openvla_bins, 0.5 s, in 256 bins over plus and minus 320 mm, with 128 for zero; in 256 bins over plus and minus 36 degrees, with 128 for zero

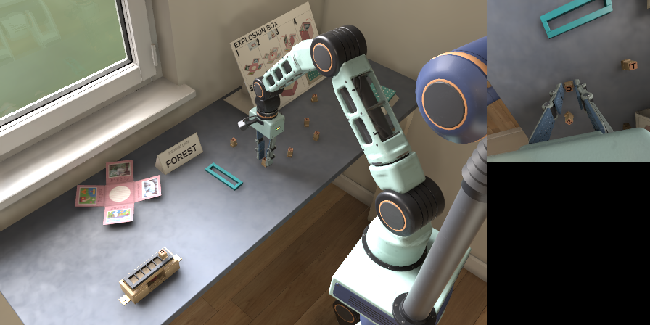R 69 -20 1519, 0 70 72, -68 -53 51, 27. Base. Camera 1108, 0 -70 -71

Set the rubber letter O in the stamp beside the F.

128 129 129 128 128 128 0 128 128 128
